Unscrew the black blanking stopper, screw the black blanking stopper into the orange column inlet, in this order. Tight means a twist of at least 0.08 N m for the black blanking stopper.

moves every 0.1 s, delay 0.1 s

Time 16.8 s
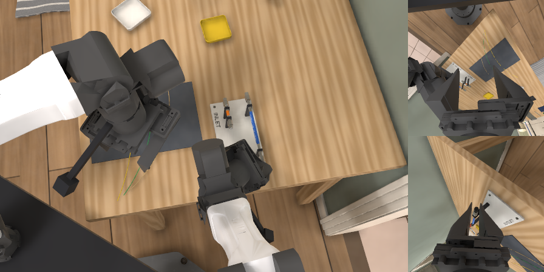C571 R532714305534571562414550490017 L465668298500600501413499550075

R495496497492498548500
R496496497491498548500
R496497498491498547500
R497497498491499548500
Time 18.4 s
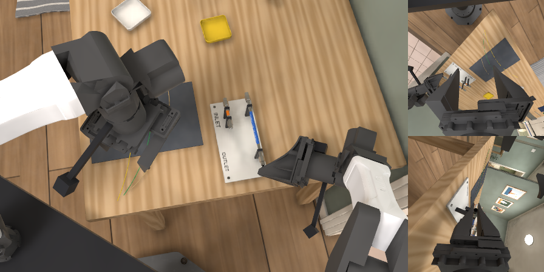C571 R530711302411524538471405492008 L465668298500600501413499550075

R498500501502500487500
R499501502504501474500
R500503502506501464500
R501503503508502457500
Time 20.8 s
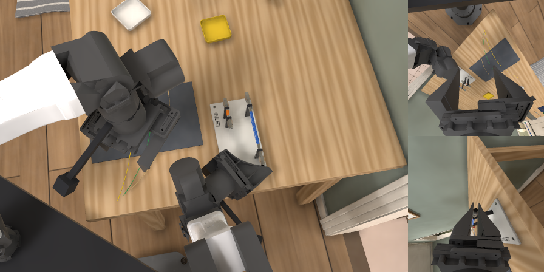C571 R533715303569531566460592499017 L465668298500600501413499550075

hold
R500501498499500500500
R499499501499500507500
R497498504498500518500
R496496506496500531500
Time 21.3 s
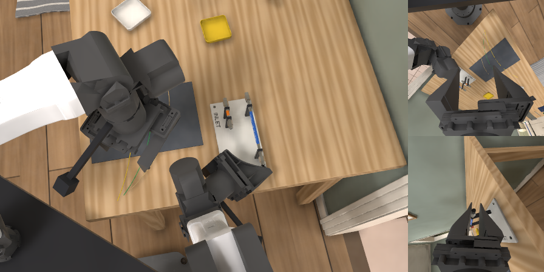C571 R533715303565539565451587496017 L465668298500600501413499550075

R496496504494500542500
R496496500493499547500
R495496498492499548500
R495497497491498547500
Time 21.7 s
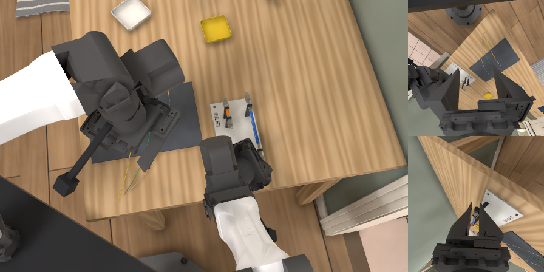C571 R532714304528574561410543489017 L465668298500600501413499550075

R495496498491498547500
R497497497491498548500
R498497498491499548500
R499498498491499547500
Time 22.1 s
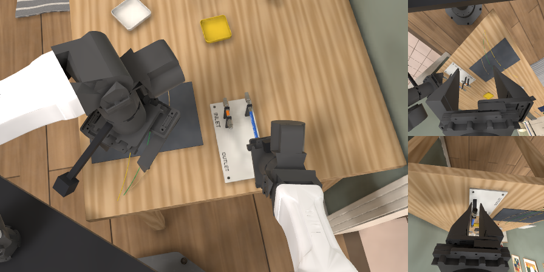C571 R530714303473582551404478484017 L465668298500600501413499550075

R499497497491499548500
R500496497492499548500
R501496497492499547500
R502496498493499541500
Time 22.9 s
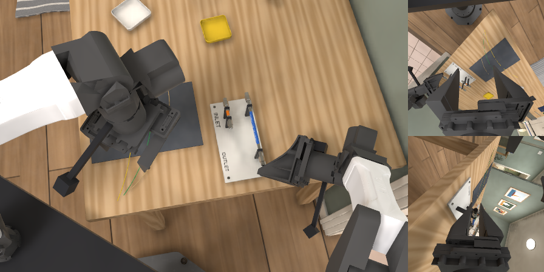C571 R530711302411525539469405492010 L465668298500600501413499550075

hold
hold
R501501500500501499500
R500500500501501491500
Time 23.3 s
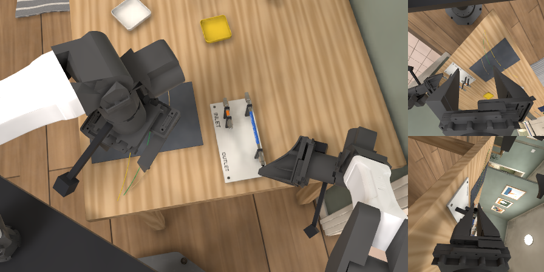C571 R530711302411524538471405492008 L465668298500600501413499550075

R499500500503501481500
R500501501505501469500
R500502501506502461500
R501503502507502456500
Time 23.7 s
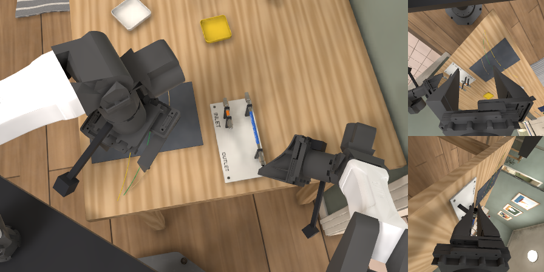C571 R529712302426552542438422487008 L465668298500600501413499550075

R502502503508502456500
R502502502508502456500
R502501502509502457500
R503501502509502456500
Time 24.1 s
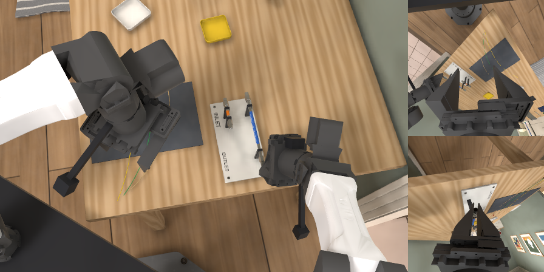C571 R529714303468580550405473484008 L465668298500600501413499550075

R504500501508502456500
R505503499507502457500
R505505497507502456500
R505504496507502456500
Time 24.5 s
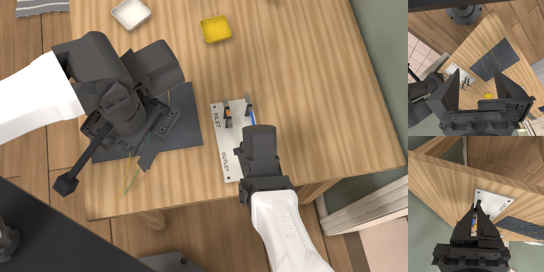C571 R531715304520578559407534487008 L465668298500600501413499550075

R505503495506502456500
R506501495506501456500
R506500495506501457500
R505500495505501464500
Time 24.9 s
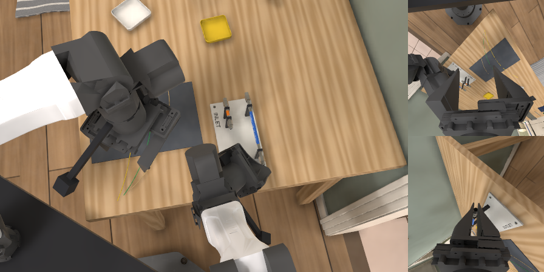C571 R532715303559548565440580495008 L465668298500600501413499550075

R504500495503501474500
R502501495501501486500
hold
hold
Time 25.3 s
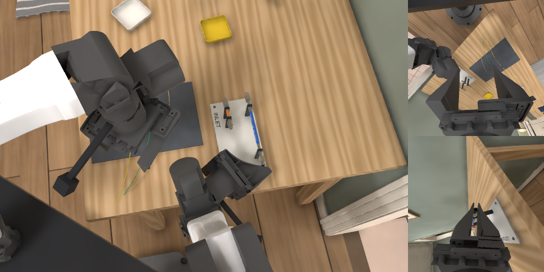C571 R533715303568531566460591499008 L465668298500600501413499550075

R501502495498501498510
R501502495498501498509
hold
hold
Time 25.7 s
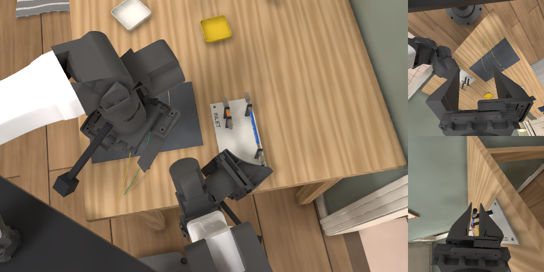C571 R533715303568531566460592499017 L465668298500600501413499550075

R501501497499500499500
R500499500499500507500
R498498504498500518500
R497496505496500531500
R495496504494500542500
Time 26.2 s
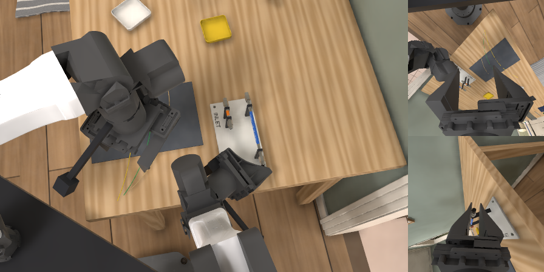C571 R533715304559548565441580495017 L465668298500600501413499550075

R495496500492499546500
R495496499492499548500
R495497498492498548500
R495496498491498548500
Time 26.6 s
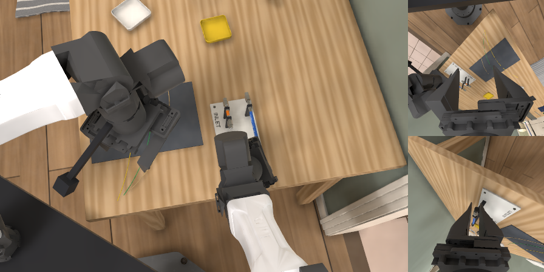C571 R531715304515579559405528487017 L465668298500600501413499550075

R496497497491498548500
R498497497491499547500
R498498497491499548500
R499498497491499548500
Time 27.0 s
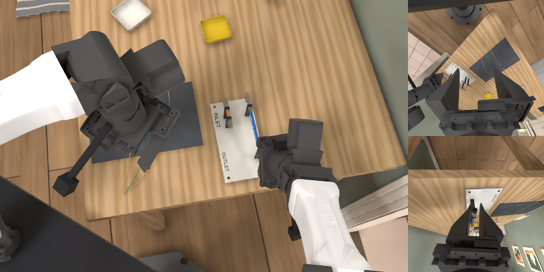C571 R530714303459577548409462485017 L465668298500600501413499550075

R500497496491498548500
R502496497492498546500
R503495499493499541500
R503496499495500534500
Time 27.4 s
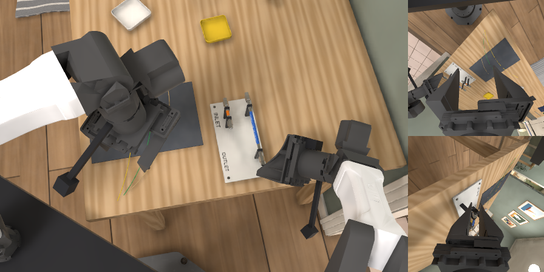C571 R530712302419543540449415489017 L465668298500600501413499550075

R503498500496500524500
R502499500497500515483
R502500501499501508500
hold
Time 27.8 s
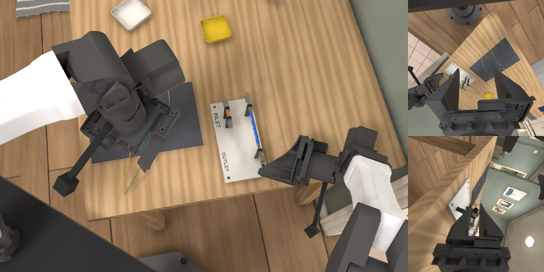C571 R530711302411524539471405492017 L465668298500600501413499550075

hold
hold
hold
R500502499499500499500
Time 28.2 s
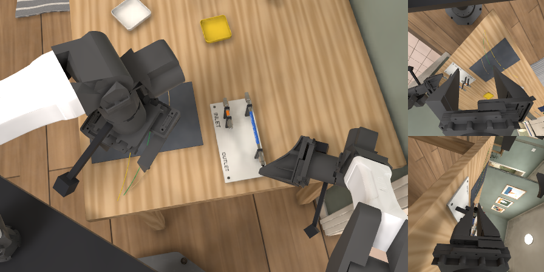C571 R530711302411524539471405492008 L465668298500600501413499550075

R498501500501500492500
R498501500503501481500
R498503500505501468500
R499503501506501460500
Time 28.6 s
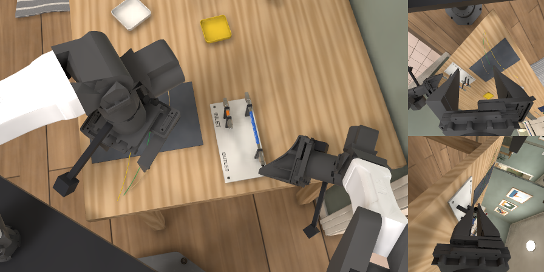C571 R529712302419541541451414489008 L465668298500600501413499550075

R499504501507501456500
R500503501508501456500
R501503501508501456500
R502503501508502457500
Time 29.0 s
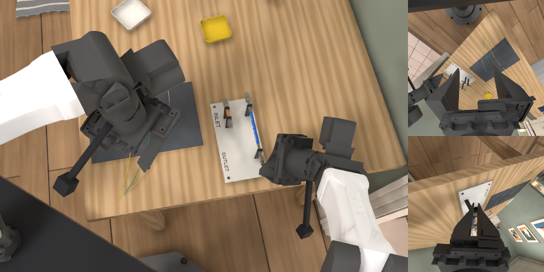C571 R529713303456576548410459484008 L465668298500600501413499550075

R502502501508502456500
R503503500508502455500
R503505498507502456500
R504507496506502457500
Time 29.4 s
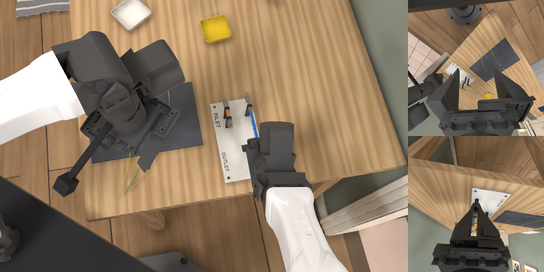C571 R530714304508582557403519486008 L465668298500600501413499550075

R505506495506501457500
R505505495506501456500
R506504495506501455500
R506502495505501457500
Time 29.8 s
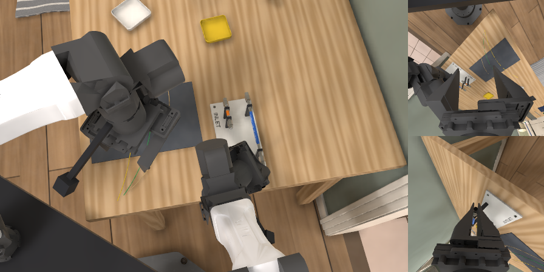C571 R532715304552556564431572494008 L465668298500600501413499550075

R505501495504501465500
R504501495502501475500
R502502495500500486500
R502502495
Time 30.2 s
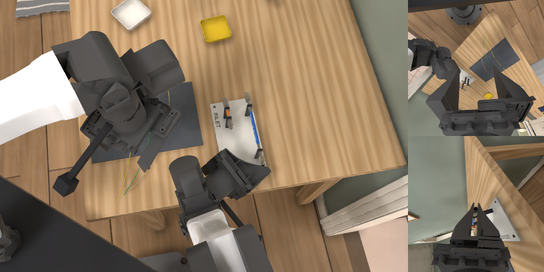C571 R533714303568531566459591499008 L465668298500600501413499550075

R502503495
R502503495498501497500
hold
hold
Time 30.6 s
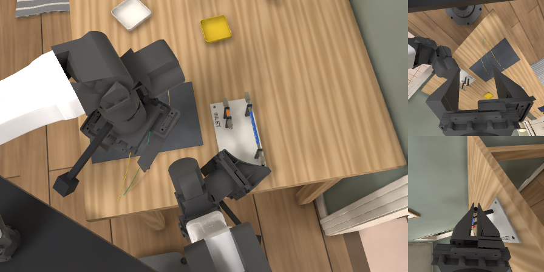C571 R533714303568530566460592499008 L465668298500600501413499550075

R502503495498501498512
hold
hold
hold
R501502494498501498510
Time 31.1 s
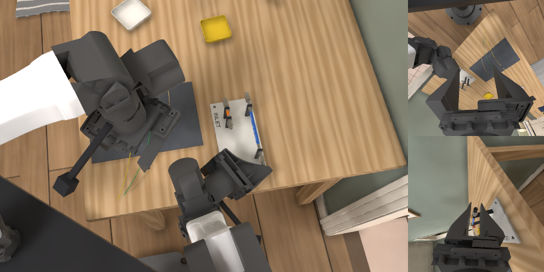C571 R533714303568531566460592499020 L465668298500600501413499550075

R497498492499501499500
R491493489
R484487484500501501500
R478480479500500503500
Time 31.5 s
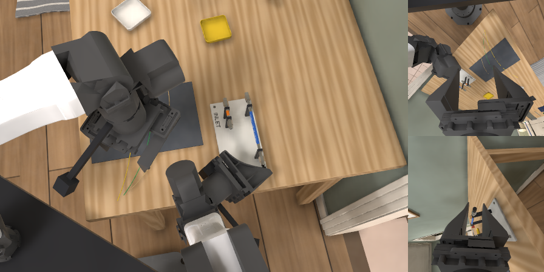C571 R531714300569531565460592498030 L465668298500600501413499550075

R477471471500499506500
R481463462499499509500
R489460454498500509500
R495463450497501508500 L501500500500501500460
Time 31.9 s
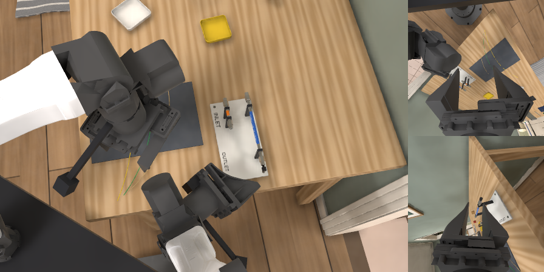C571 R522702288565538566452587497030 L465668298500600501413499550075

R501471452497501507500 L504503500499505499460
R504478460497501505500 L508505502498510498460
R505486470498501504500 L512508504498517497480
R504490478499501503500 L516510506497523495500
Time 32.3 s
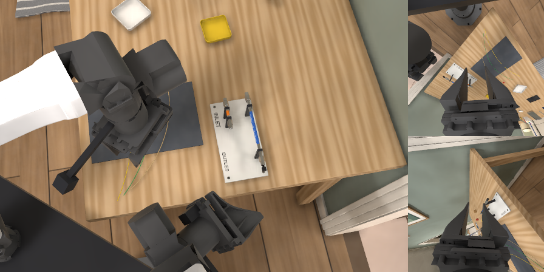C571 R522691272562546563444583495030 L467669298501600499418502557030

R502494487 L522513507497532493500
L528516509497539491500
L531519510497542489500
L532521512498543488500
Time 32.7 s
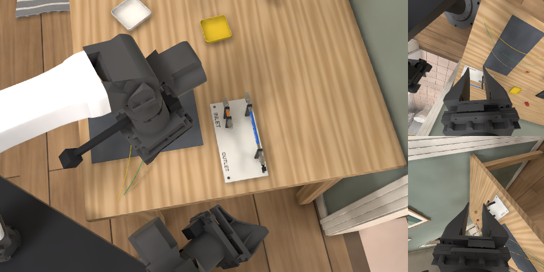C571 R523689267562547563443582495030 L475675301509599492452511587030

L534522512499543488500
L537523512500543487500
L539524510501543486500
L540524509502543485500
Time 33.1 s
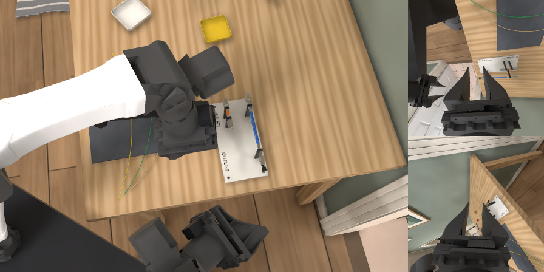C571 R523689267562547563443582495030 L488683306518597483511515598030

L542523507503542484500
L544523506503541483500
L544524504504541482500
L543524502504540482500
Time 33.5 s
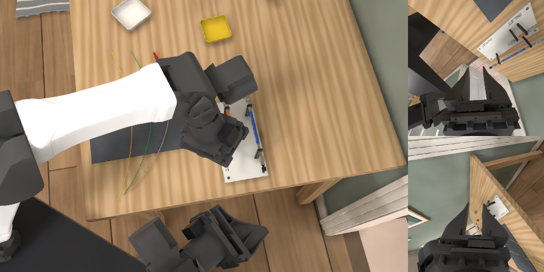C571 R523689267562547563443582495030 L504692309526593474565503576030

L545523500505540481500
L546522498506538480500
L540521494506532483500
L532521492505525486500
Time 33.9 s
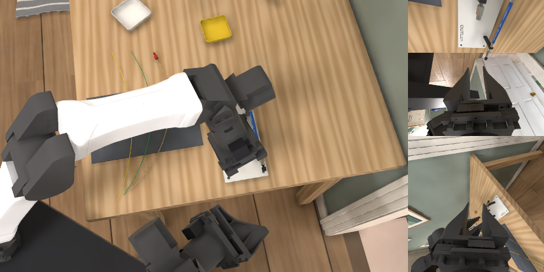C571 R523689267562547563443582495030 L521701309533587465592478532030

L522520492502514492500
L512518492
L506514494500502500500
hold
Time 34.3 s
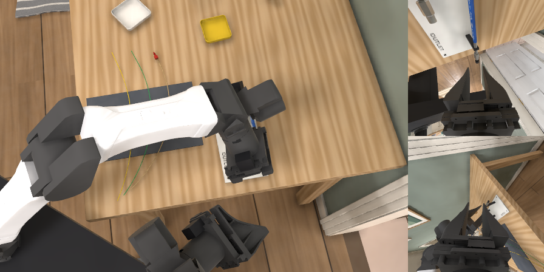C571 R523689267562547563443582495030 L528708306535585462594468516030

L501504499
hold
L502504498500500500490
L505508497
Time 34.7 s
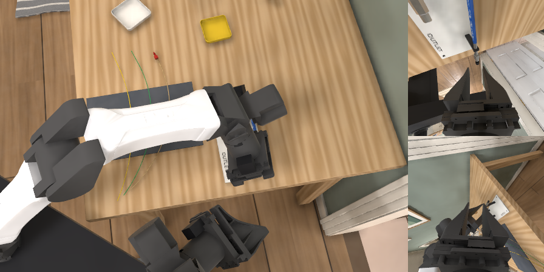C571 R523689267562547563443582495030 L528708306535586462594469515028

L507512496
L507515494
L505514495501500501500
L504512497
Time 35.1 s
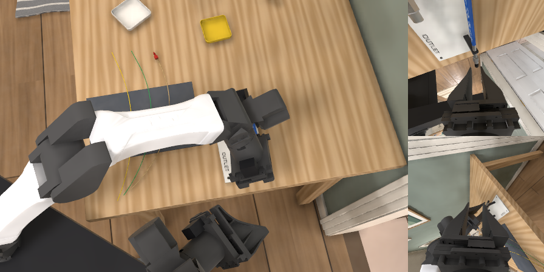C571 R523689267562547563443582495030 L530712304535586462594469515020

L503510498
L502508498
L500507498
L499507498
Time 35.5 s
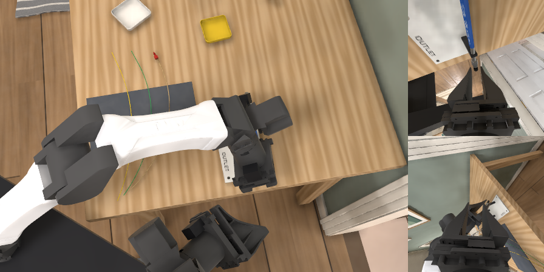C571 R523689267562547563443582495030 L532714303535586462594468515020

hold
hold
L501506498500500501497
L502507497500500501480
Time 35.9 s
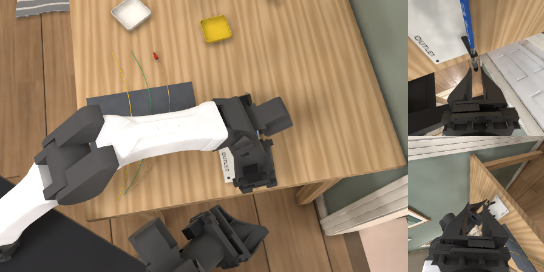C571 R523689267562547563443582495030 L532714303535586462594468515017

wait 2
L501505498
hold
L501505498
hold
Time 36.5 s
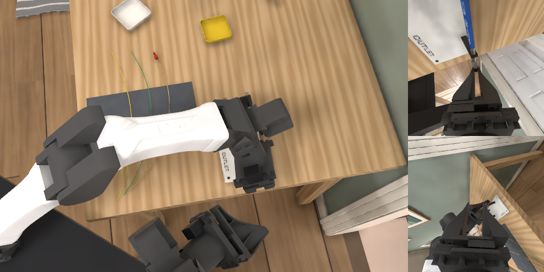C571 R523689267562547563443582495030 L532715303535586462594468516008

hold
L502501500501501495500
L502498501501500488500
L503498499503500480500
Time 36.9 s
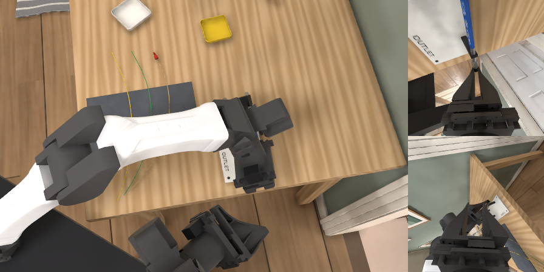C571 R523689267562547563443582495030 L532714304539584463592465516008

L503499499504500476500
L503498499504501473500
L503499499504501473500
L502502497504500474500
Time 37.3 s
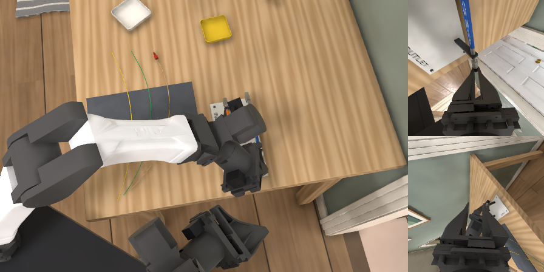C571 R523689267562547563443582495030 L533715304564569467576436513008

L501506496504500475500
L501505495504500476500
L501504495504501477500
L500504496503501481500
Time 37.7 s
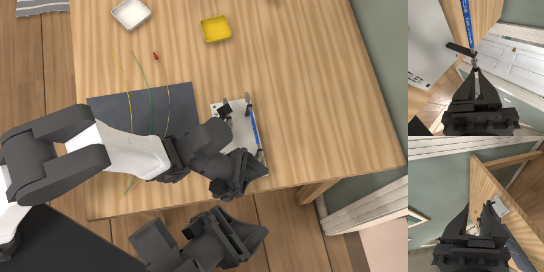C571 R523689267562547563443582495030 L534715304585545471549413509008

L500503495502501486500
L500503494501501492500
L499503495
hold
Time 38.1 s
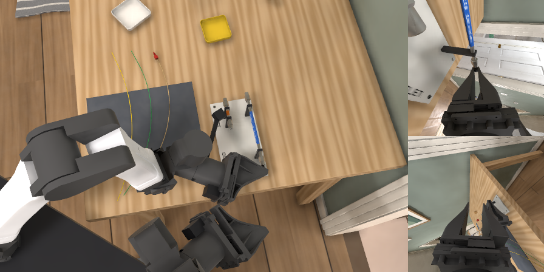C571 R523689267562547563443582495030 L534715303591530473533406506008

hold
hold
L499504494499500501500
L500503491
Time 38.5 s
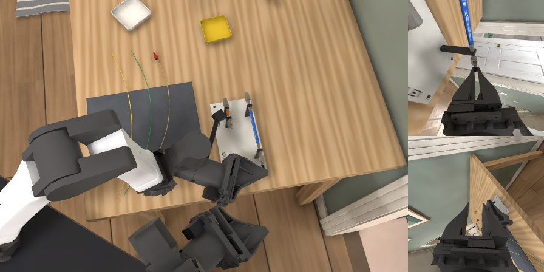C571 R523689267562547563443582495030 L534715302591530473533406506008

L502496488499499501500
L505487491498497500500
L511478506492491502500
L516473526485484504500
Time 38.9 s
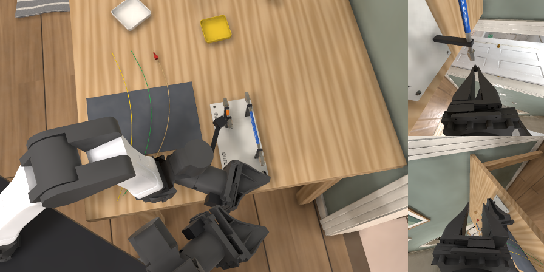C571 R523689267562547563443582495030 L536712300592531476535407513008

L520468540479478505500
L519465549474474505500
L513466553470471505500
L505469553468469505500
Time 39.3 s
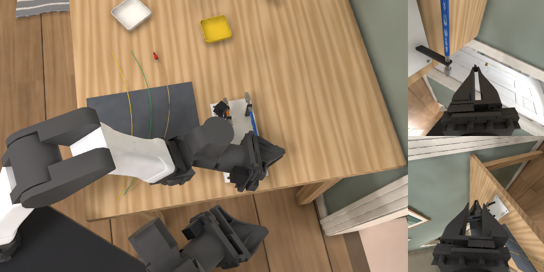C571 R523689267562547563443582495030 L543701317594534496531422554008

L497479548468469505500
L492487544468468505500
L487494539468468505500
L485497536469467504500
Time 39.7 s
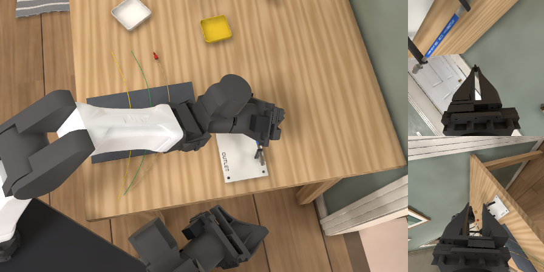C571 R523689267562547563443582495030 L540697334587546518504457590008

L483503533470467504500
L480509531470465504500
L477512527471464504500
L475513524472463503500
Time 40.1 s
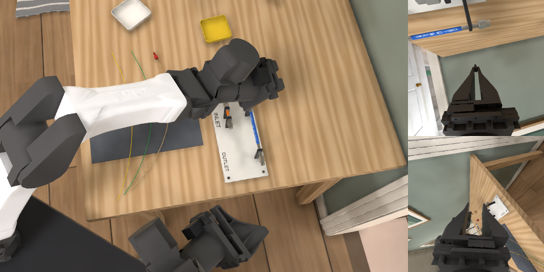C571 R523689267562547563443582495030 L533698346572560534461495592008

L475513521475463503500
L474514519476462503500
L474516517478460503500
L473519515480460503500
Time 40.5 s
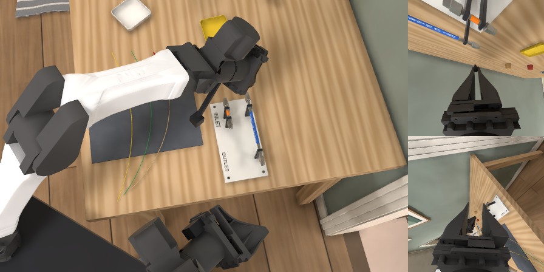C571 R523689267562547563443582495030 L523704353549576543420518558008

L472523514482459504500
L472525512484459505500
L474522510488464505500
L478517506492471504500
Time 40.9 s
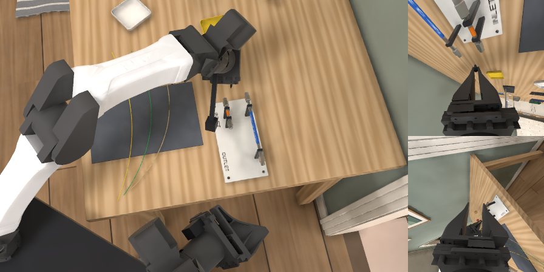C571 R523689267562547563443582495030 L513712358520588543402520504008

L487509500496480503500
L496501494499489501500
L500499496500494500500
L502500496
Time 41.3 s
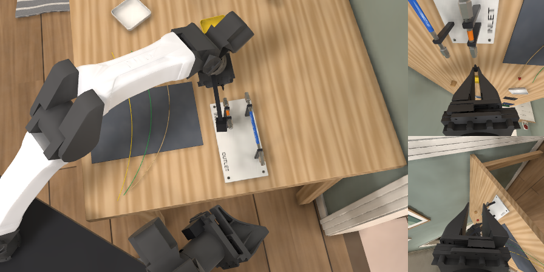C571 R523689267562547563443582495030 L510714356510590543403518485008

L503499495
L502499495501500500500
L501500495
hold
